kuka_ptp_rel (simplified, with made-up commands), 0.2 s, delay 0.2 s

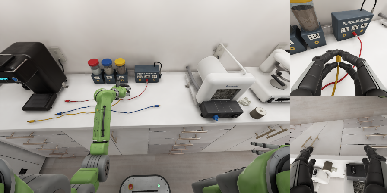R joints 81 -1 37 93 148 146 -31, 252 -619 78, 44 -16 -89, 11 99 -13, 126, tips 18 -74 147, 18 74 147, -18 74 147, -18 -74 147. L joints -1 0 27 90 43 -76 88, 667 108 80, 75 -34 -57, -40 -92 1, 0, tips 18 4 147, 18 -5 148, -18 -9 146, -18 9 146. Torso joints 748. Base. Camera 108 -4 679, 63 -2 -78, -3 -100 0

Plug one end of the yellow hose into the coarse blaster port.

R: PTP_REL {A1 -0.01, A2 -0.07, A3 0.25, A4 -0.03, A5 -0.20, A6 0.27, A7 -0.14}
L: PTP_REL {A1 -7.06, A2 5.51, A3 -1.30, A4 -6.16, A5 -14.56, A6 1.11, A7 15.81}
L: GRIP(0.1)
SET_torso({t1 -1.0})
